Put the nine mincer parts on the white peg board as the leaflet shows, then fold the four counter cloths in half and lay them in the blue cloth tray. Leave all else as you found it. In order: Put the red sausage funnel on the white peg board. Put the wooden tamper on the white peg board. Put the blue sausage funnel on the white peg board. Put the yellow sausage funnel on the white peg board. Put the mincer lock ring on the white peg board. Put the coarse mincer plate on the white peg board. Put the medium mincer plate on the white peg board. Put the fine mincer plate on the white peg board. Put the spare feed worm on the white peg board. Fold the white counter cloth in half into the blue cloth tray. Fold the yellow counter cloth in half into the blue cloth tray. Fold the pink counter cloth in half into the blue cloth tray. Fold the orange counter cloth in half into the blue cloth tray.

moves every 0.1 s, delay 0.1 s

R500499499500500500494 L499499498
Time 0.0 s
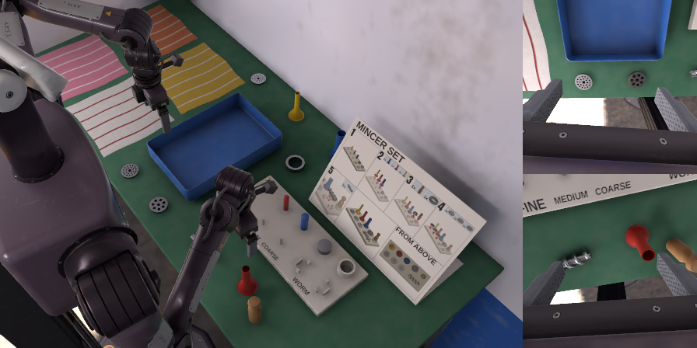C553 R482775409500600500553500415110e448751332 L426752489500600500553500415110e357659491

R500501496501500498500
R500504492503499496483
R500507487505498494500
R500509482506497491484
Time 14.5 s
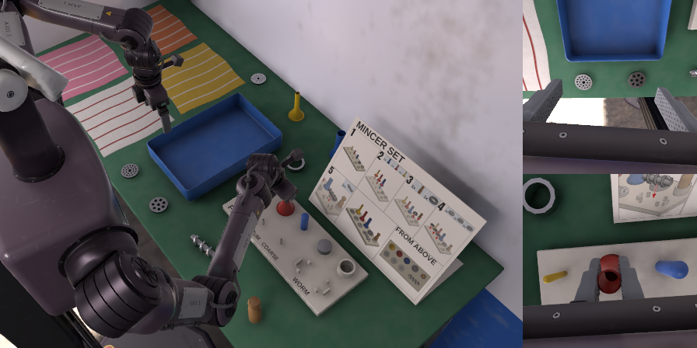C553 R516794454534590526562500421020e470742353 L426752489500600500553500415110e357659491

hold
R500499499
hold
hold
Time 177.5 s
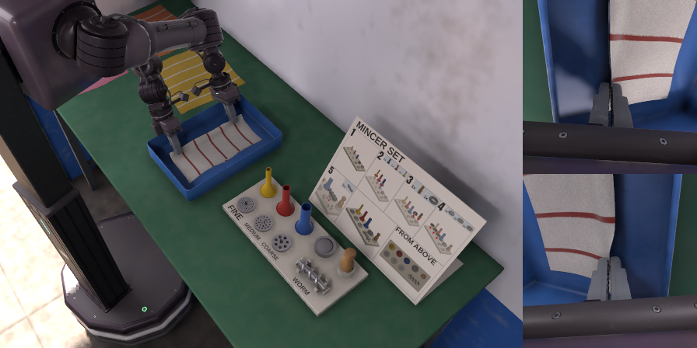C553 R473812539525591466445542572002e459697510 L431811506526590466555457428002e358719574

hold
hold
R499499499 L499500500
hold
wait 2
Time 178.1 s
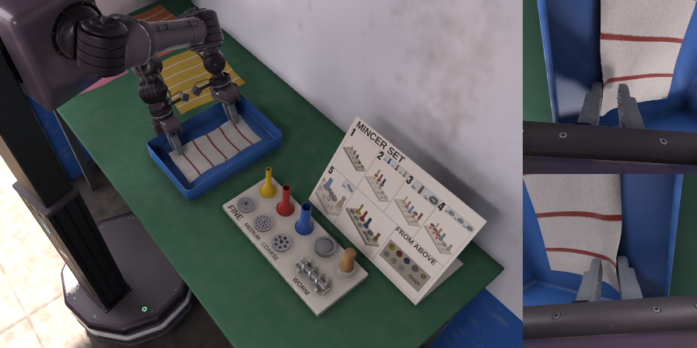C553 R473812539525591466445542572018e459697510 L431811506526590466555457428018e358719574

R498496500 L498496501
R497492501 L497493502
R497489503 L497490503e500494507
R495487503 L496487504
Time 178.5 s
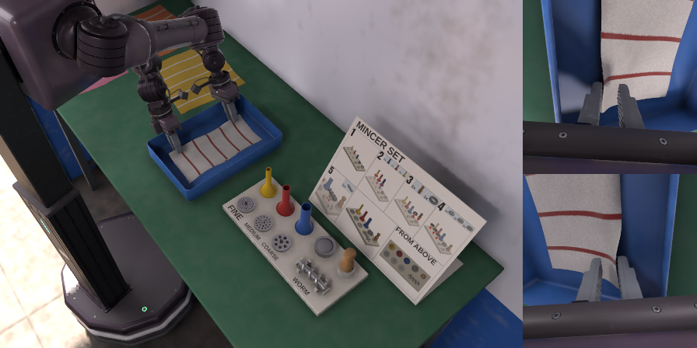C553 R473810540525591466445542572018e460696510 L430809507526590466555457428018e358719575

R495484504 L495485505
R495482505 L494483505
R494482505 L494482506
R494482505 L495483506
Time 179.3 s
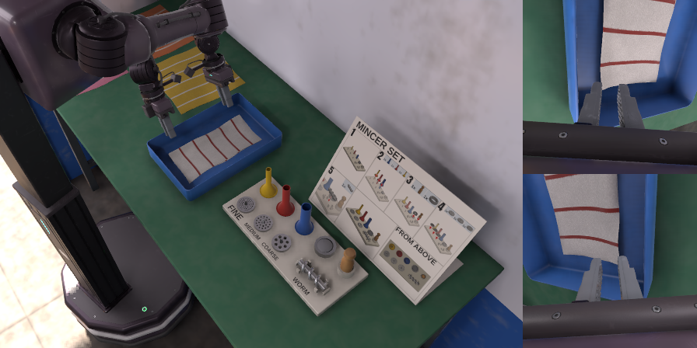C553 R469796544525591466445542572018e463688511 L426796512526590466555457428018e353714582

R498495500 L498496501
hold
hold
hold
R498497501502502500500 L497497505502502501500
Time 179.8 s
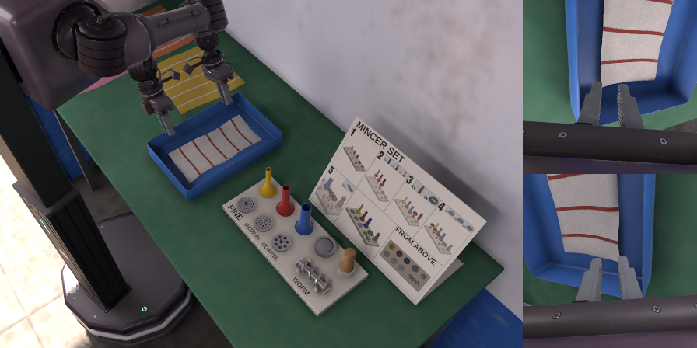C553 R469795545525591466445542572018e463687512 L426795512526590466555457428018e353712584

R498493504503504501504 L493493512503505502504
R498489507504507503500 L490490519504508503500
R497487509506510504508 L488489524505510504508
R498487510507512503500e508490496 L487488529506512504500
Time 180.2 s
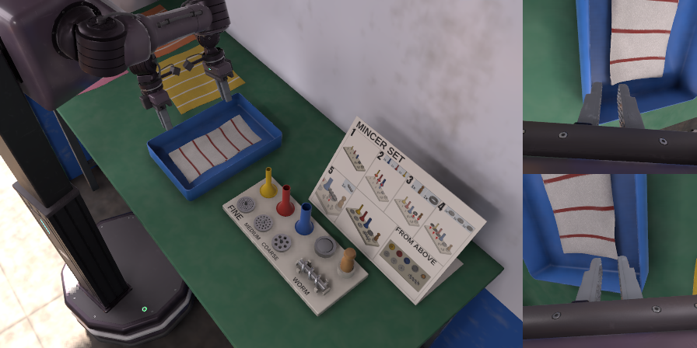C553 R468792547521592468449538577018e465685511 L423792517521592468551462423018e353709586

R498489509506514503505e505489498 L486489533507514504500
R498492509506515503500e504490499 L487492535507515503500
R499495508506515502500e503492500 L488495536506515502500
R499497508506516502500 L490498536505516502500
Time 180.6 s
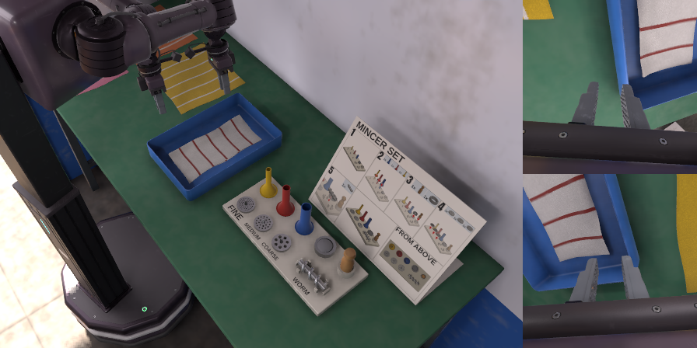C553 R467788552511596474465528589027e469681509 L418788532510596474536472411026e353701592

R498499507505516502503 L492499535505516502504
R498499505505515501500 L493499535506515501500
R497499506505515500500 L493499536506516500505e500483507
R496499506505516500500 L494500536505516500500
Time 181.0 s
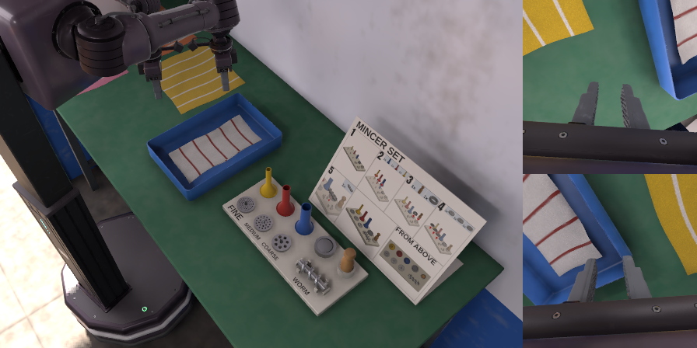C553 R467787555503598481487520597030e471680506 L414787548503598481513480403030e351694596

R495500506506516500500 L496500536505515500500
R494500506506516500500 L497500536505515500500
R494500506505516500504 L497500536505516500503
R493501507504515499500 L498501536505516499500
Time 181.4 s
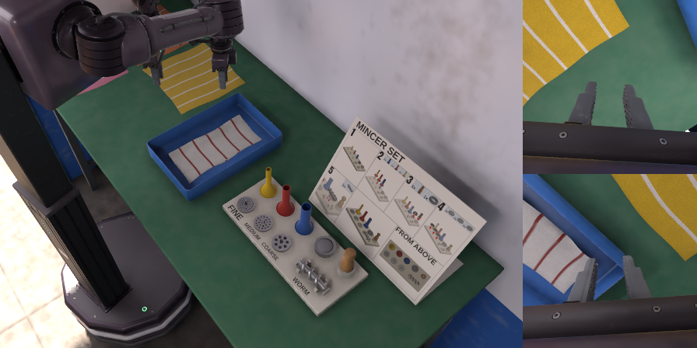C553 R465787559499599489511511599030e474682502 L412787565499599488489488401031e350688598

R492503507504515499505 L500503537504516499500
R490505508503516499500 L501505537503516499500
R491506508502517499507 L503505537503516499503
R491507509502516499500 L503507537503516499500e509494499
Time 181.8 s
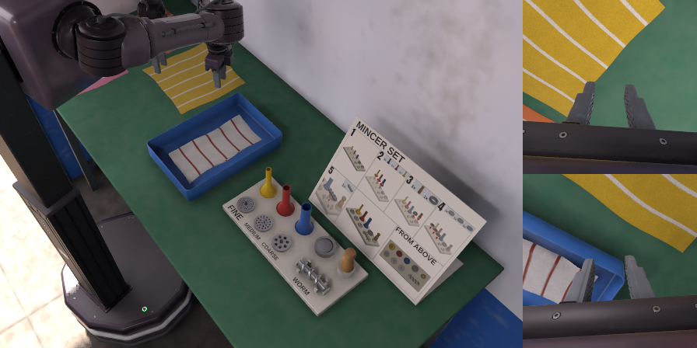C553 R462789562498600495535506593035e474685501 L412789582498600494465494407034e350684599

R491508509502516499500 L505508536502516499500e510494498
R489509510502516499500 L507509536502517499500
R489510510502516499504 L507510535502517499504
R488510511502516499500 L508510534501516498500
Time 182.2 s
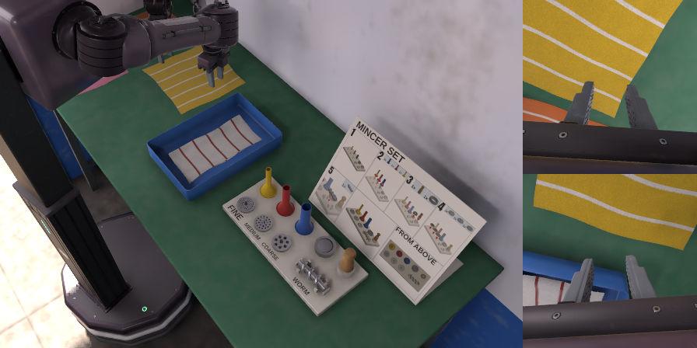C553 R458793567499600498558503582037e470690503 L414793599498600498442497418037e353682599

R487511511501516499503 L508511533501516499503
R487517511501515499500 L508517531501515499500
R489523511501513499504 L508523527501513499504
R493527507501509500500 L505527517501509499500
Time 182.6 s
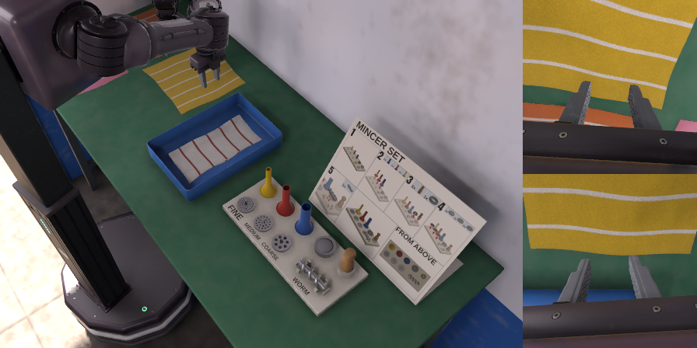C553 R452799573500600500576500565044e463695508 L418799614499600499424499435044e361685595

R497528503501504500500 L502528506501504499500
R499523499 L500523501501501500500
R499516499500501499500 L500516500501501500500
R500508498 L499508499
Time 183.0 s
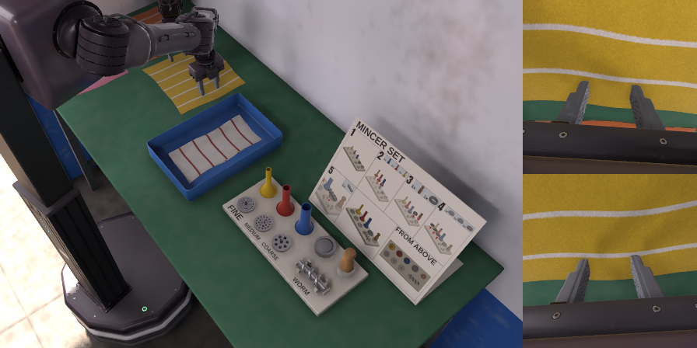C553 R450811575500600500581500558048e453702512 L419812620500600499419499442048e369695586

L499501498501500500503
L498498498
hold
hold
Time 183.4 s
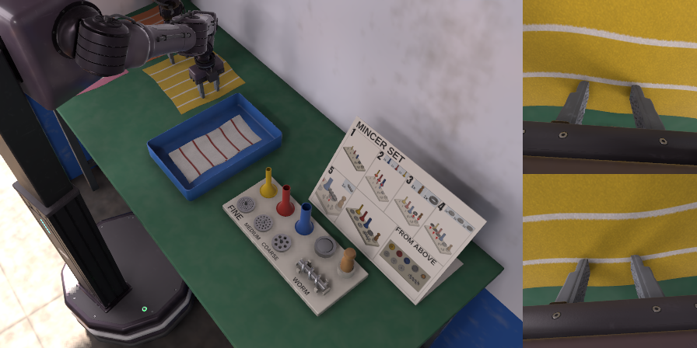C553 R450814575501600500582500558048e450703513 L420814620500600500418500442048e371698584

L498498498500500500503
hold
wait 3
L498498497
R500499497 L497497496
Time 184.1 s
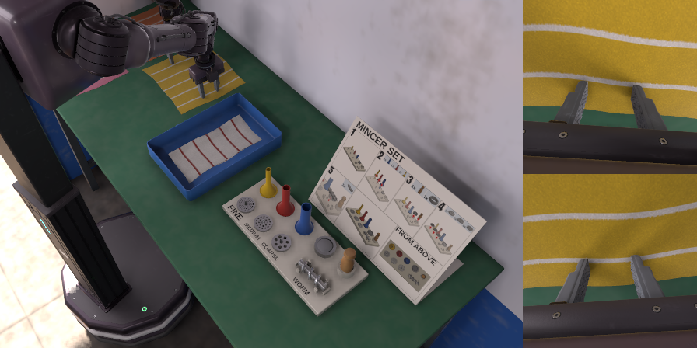C553 R451814575501600500582499558048e450703513 L420814620500600500418500442051e371698584

hold
R499498497
hold
hold
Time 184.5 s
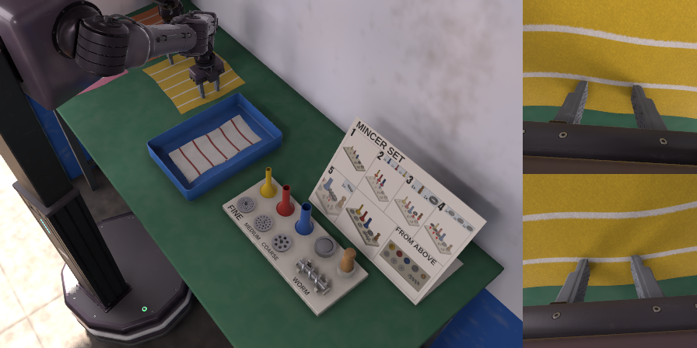C553 R451814575501600500582499558048e451703512 L419814619500600500418500442051e370697585

hold
R499500498 L499500498
R499501498 L499501498
R499501497 L498502497
R500501497 L498502497500500500497
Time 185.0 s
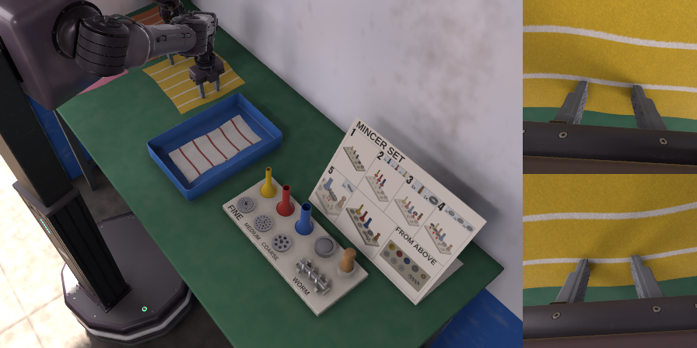C553 R450814575501600500582500558048e450704513 L420814619500600500418500442051e371698584

R500501497500500500503 L498503497
R500502497500500500503
R500502498500500500503 L497502497500500500496
R500502498500500500503 L497502497
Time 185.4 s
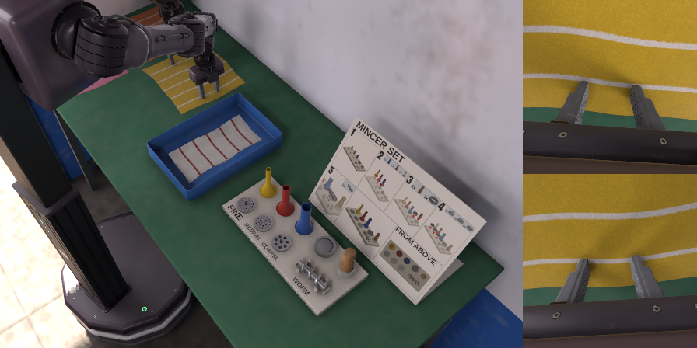C553 R450814575500600500582499558048e449704513 L420814620500600500418500442050e372699582

R500502497500500500503
R499501497500500500497
hold
R499502497
R499502497500500500496 L497502497500500500503
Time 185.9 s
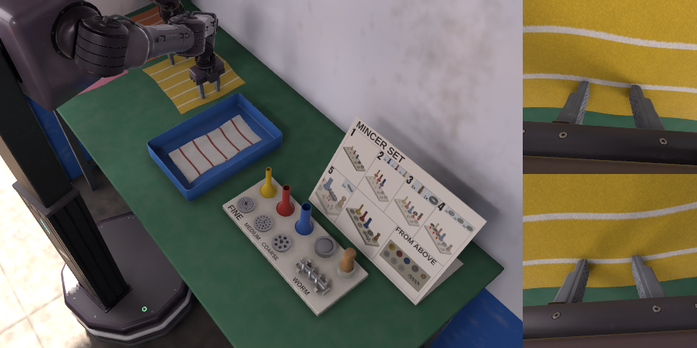C553 R451814575500600500582500558051e449704513 L420814619500600500418500442048e371699583

hold
R500502497500500500503
hold
hold
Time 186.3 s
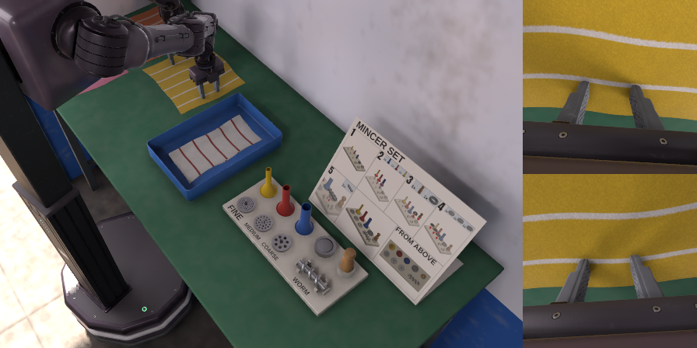C553 R450814575500600500582500558047e449704513 L420814619500600501418500442049e371699583

hold
R500502497
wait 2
R500502497500500500491 L497502497499500500490
L497503497499500500490
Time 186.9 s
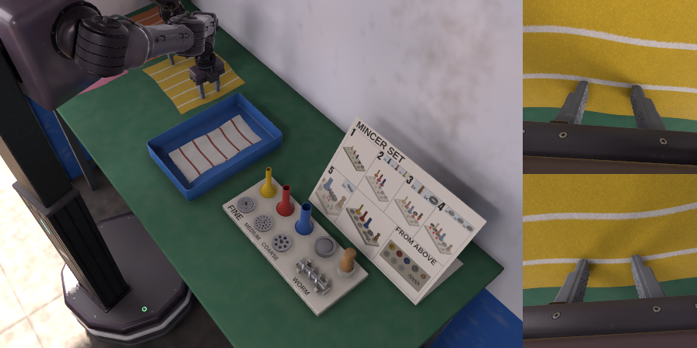C553 R451814575500600500582500558050e449704513 L420814620500600501418500442050e371699583

L497503497500500500490
hold
hold
L497502497
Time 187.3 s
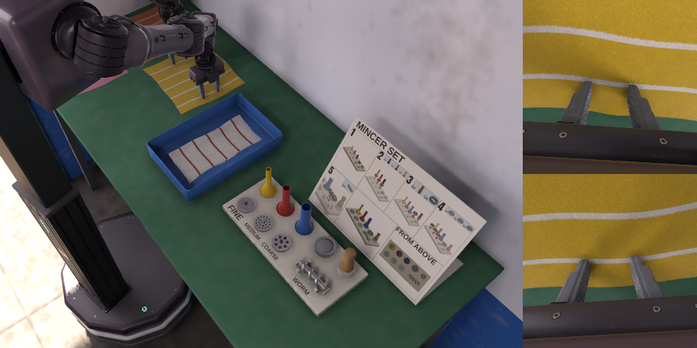C553 R451814575500600500582500558042e449704513 L420814619500600500418500442041e371699583

R500502497500500500494 L497502497500500500495
hold
R500502497500500500492 L498502498500500500490
L498503498500500500490
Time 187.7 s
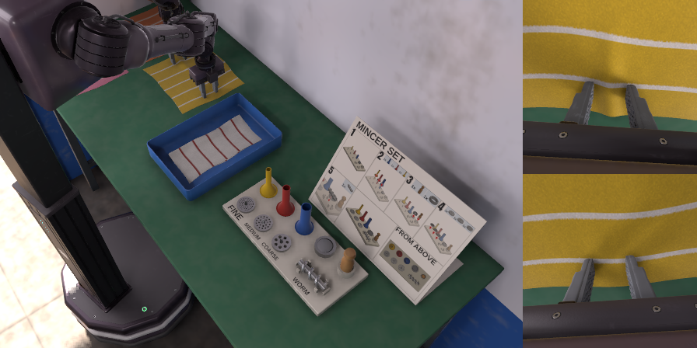C553 R451814575500600500582500558037e449704513 L419814619500600500418500442038e371699583

L498503497500500500503
R500499499 L499499499
hold
hold
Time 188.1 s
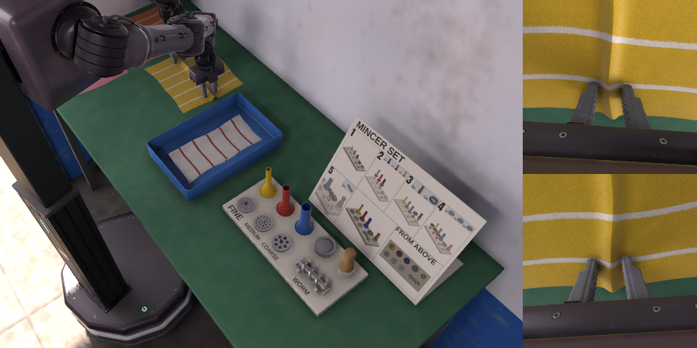C553 R451814575500600500582500558029e449704513 L420814620500600500418500442028e371699583

R499499498501500500503 L498499497
hold
R500500498
R500500498500500500496 L498501497
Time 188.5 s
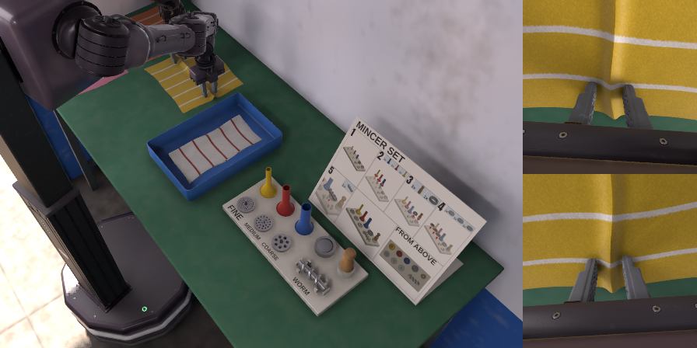C553 R451814575500600500582500558031e449704513 L420814620500600500418500442031e371698583

R499501497
L498502497
L498503497
R500502498
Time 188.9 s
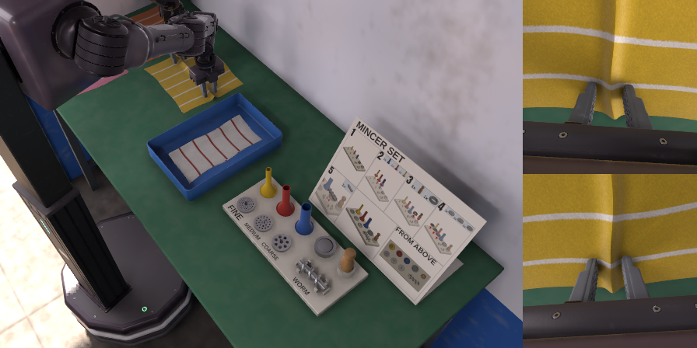C553 R450814575500600500582500558028e449704513 L420814620500600500418500442031e372699582

hold
L498502497
hold
hold
